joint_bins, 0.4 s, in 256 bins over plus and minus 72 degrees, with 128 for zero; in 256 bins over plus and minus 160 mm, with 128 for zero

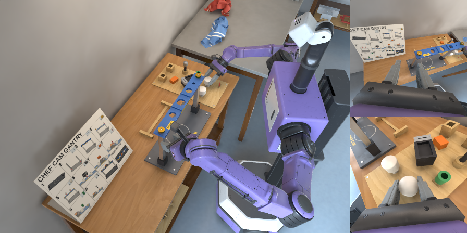R joints 121 129 43 120 83 55 -67, 389 -415 13, 57 44 -69, 61 -80 0, 46. L joints 136 75 72 95 102 82 -49, 546 318 406, 52 -57 -64, -74 -67 0, 42. Torso joints 688. Camera 488 899 1269, 5 -63 -78, -100 -9 1

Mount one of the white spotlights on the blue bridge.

124 128 144 136 126 139 136 98 128 128 128 128 128 128 128 115 128
